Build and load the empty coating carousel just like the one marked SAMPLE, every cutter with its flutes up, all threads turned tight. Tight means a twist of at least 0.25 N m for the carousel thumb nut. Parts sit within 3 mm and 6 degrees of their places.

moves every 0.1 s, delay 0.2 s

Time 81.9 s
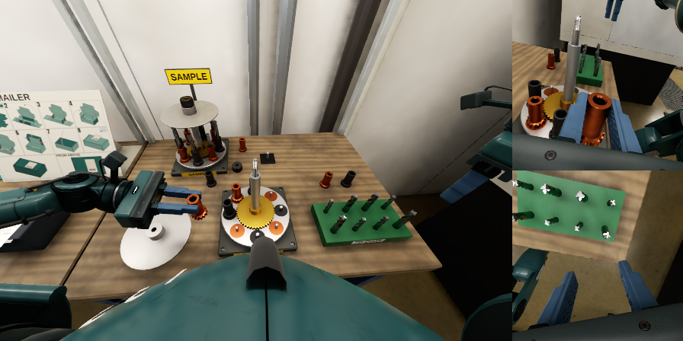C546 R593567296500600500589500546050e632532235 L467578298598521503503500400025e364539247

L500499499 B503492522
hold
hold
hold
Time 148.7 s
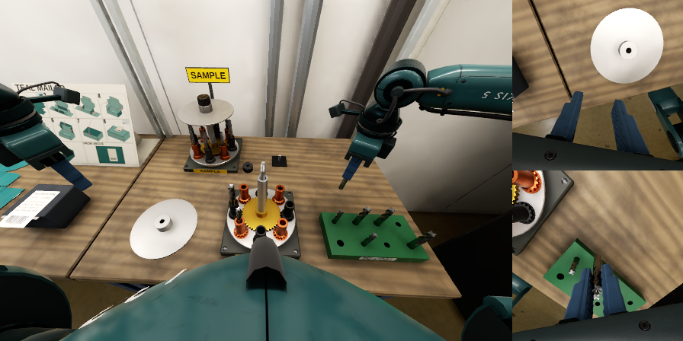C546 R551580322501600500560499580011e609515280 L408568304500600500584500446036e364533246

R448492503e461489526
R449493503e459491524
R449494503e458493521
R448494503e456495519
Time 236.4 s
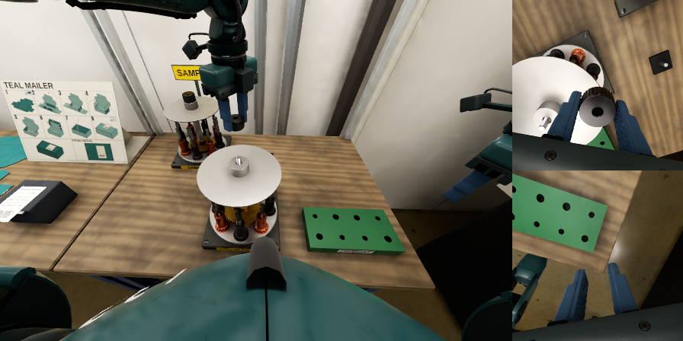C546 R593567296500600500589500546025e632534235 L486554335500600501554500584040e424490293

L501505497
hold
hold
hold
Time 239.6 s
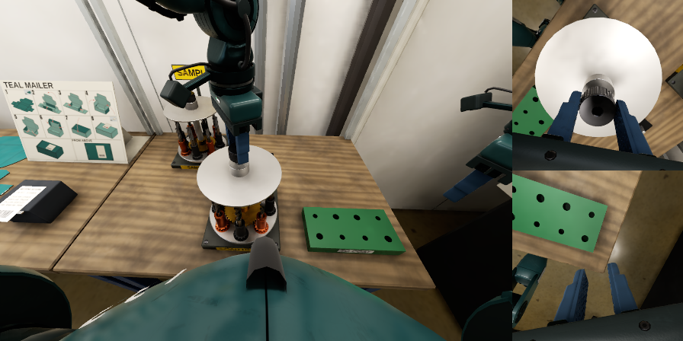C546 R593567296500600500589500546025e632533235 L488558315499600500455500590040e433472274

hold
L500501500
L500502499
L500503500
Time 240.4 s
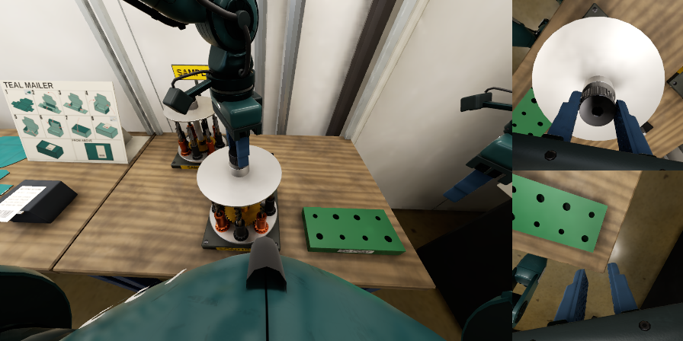C546 R593567296500600500589500546025e632533235 L488561315499600500455500590040e433472275

L501502499
hold
hold
hold
L500503500
L500502500
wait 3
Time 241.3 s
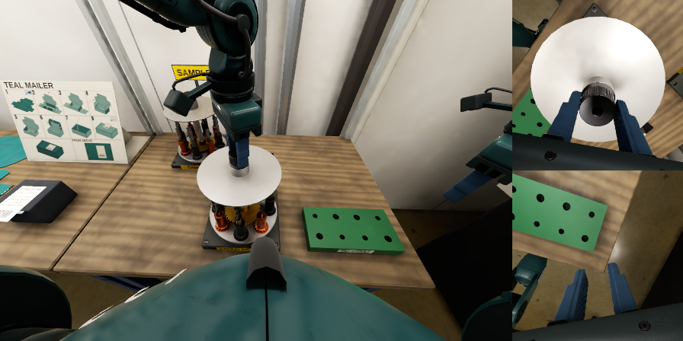C546 R593567296500600500589499546025e632533235 L488561315499600500455499590040e434472275

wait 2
L500502501
hold
L501502500
hold
L501503499
L500502499
hold
L500502498
L499502499
L498502499
hold
L498502500
L498503501
hold
L499502502
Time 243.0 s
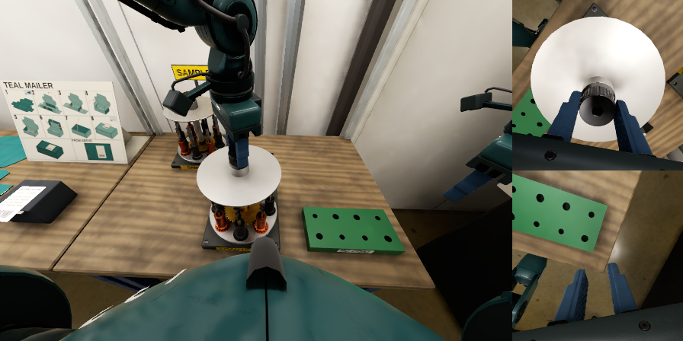C546 R593567296500600501589500546025e632533235 L488561315499600500455499590040e433472275

hold
L500503502
L500503503
L501502503
L502502502
hold
L503502501
hold
L503502500
L504502499
L503502498
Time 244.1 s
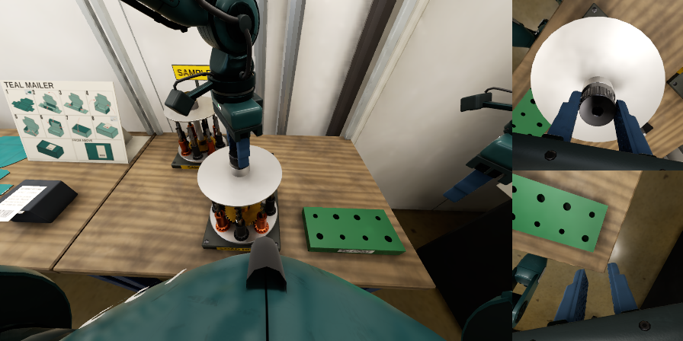C546 R593567296500600500589499546025e632533235 L488561315499600500455499590040e434472275

hold
L502502498
L501502498
L499502499
hold
L498502500500501500500
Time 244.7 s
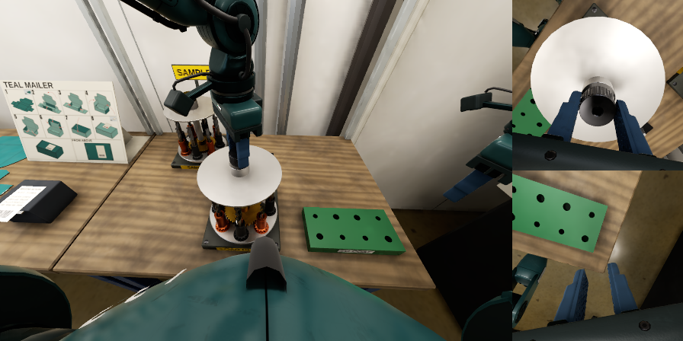C546 R593567296500600500589499546025e632533235 L488561315499600500455499589040e434472275

hold
L498502501
hold
L497502500
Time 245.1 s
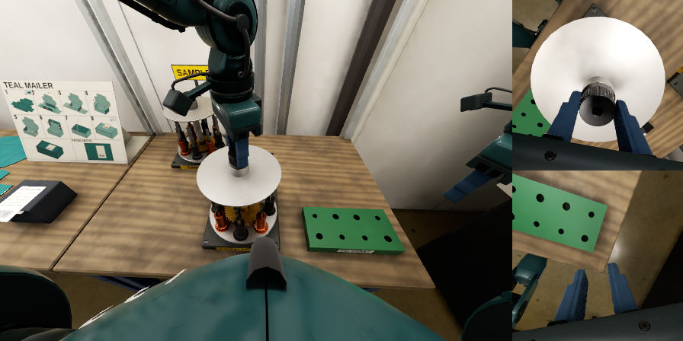C546 R593567296500600500589500546025e632533235 L488561315499600500456499590040e433472275

L496503500
L496503502
L495503502
L494502502
L499500501500500500500
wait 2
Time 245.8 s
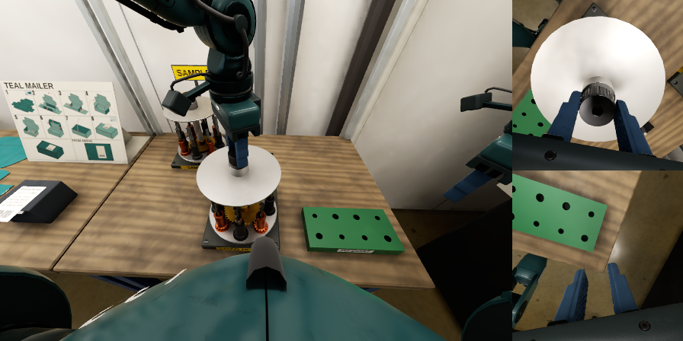C546 R593567296500600501589500546025e632533236 L487561315500600500456500590040e432473275

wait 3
L499501501
L499503501
L499504501
L500500500
L499500501
hold
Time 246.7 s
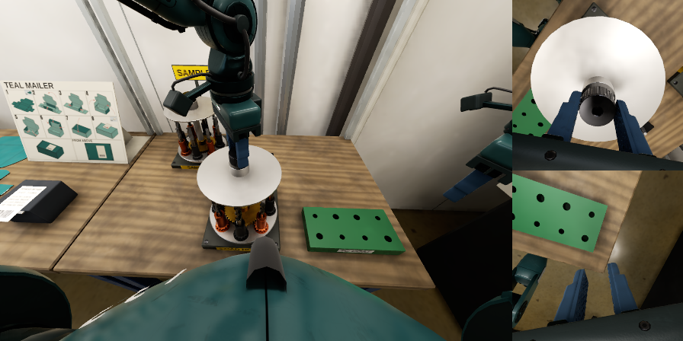C546 R593567296500600501589499546025e632534236 L488561315500600500456500590040e433473275

hold
hold
hold
L499500501500524500500
L499500501500548500500
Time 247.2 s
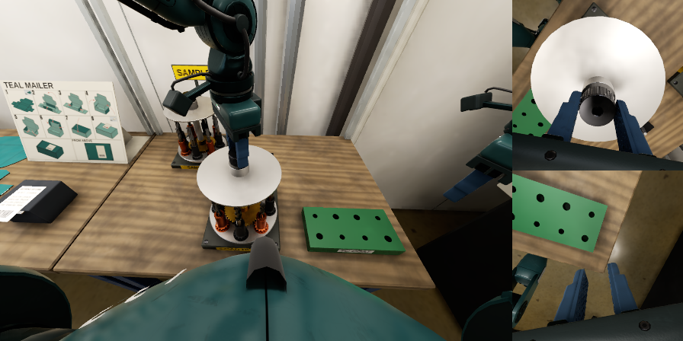C546 R593567296500600500589500546025e632533235 L488561315500600500456500590040e433472275

L499499501500555500500
L499499501500556500500
L498499502500556500500
L498499502500556500500
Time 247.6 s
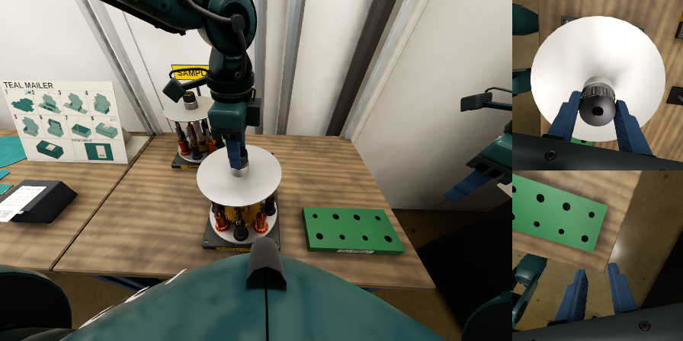C546 R593567296500600500589500546025e632533235 L488561315500600500533500594040e425479282

L498499502500557500500
L498499502500557500500e489516512
L498499502500557500500
L498499502501556500500
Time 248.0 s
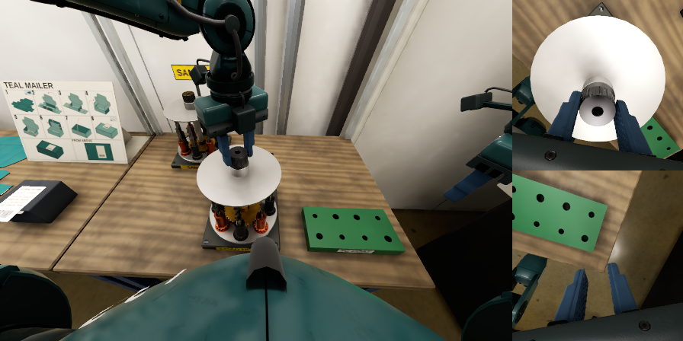C546 R593567296500600501589500546025e632533235 L488561315500600500594500535040e420487289

L498499502501555500500
L497499502500556500500e493515509
L497499502500557500500
L497499503501556500500
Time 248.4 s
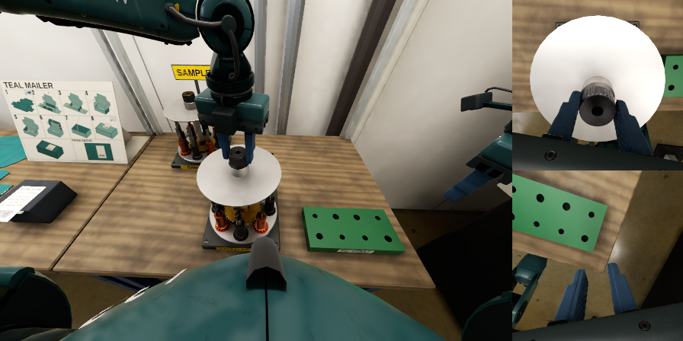C546 R593567296500600500589500546025e632533235 L488562314500600500588500452040e416494294

L497499503500556500500e495514507
L497499503500556500500
L497499503500556500500
L497499503500556500500e496513506
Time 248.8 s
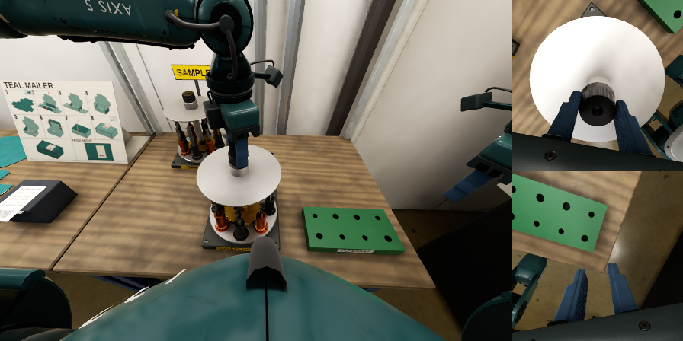C546 R593567296500600501589500546025e632533236 L488561315500600500520500402040e415501298

L497499503500556500500
L496499503501556500500
L496499503501556500500e496511504
L496499503501557501500e498510504
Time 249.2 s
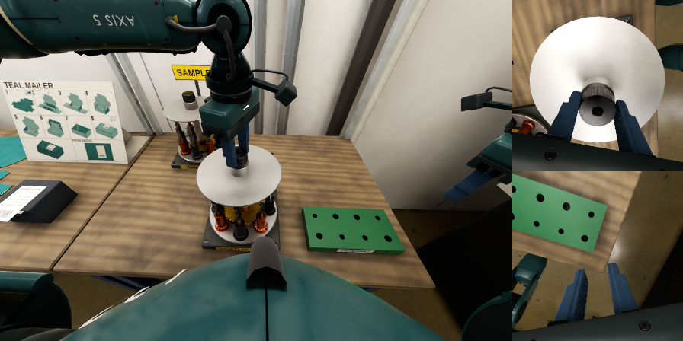C546 R593567296500600501589500546025e632533236 L488562314500600500438500421040e413507301

L496499503501556501500e499510504
L496499503501556500500e499511504
L496499503501556500500e499511504
L496499504501556500500e499510503
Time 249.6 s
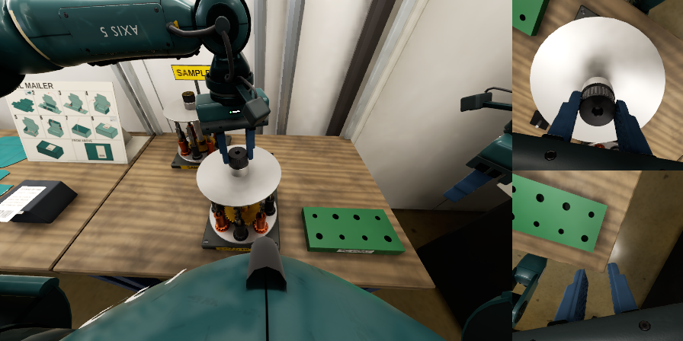C546 R593567296500600501589500546025e632533235 L488562314500600500400500497040e413512303

L496499504501556500500e499510503
L496499504501556500500e499510503
L496499504501556500500e499511503
L496499504501552500500e499509502
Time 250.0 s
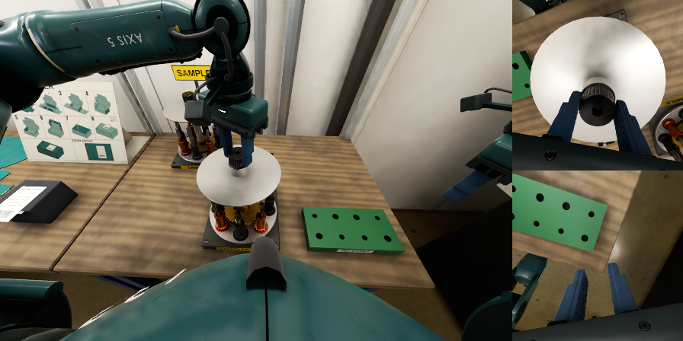C546 R593567296500600501589500546025e632534236 L488562314500600500433500574040e414517305

L496499504501532501500
hold
L496499504501501501500
hold
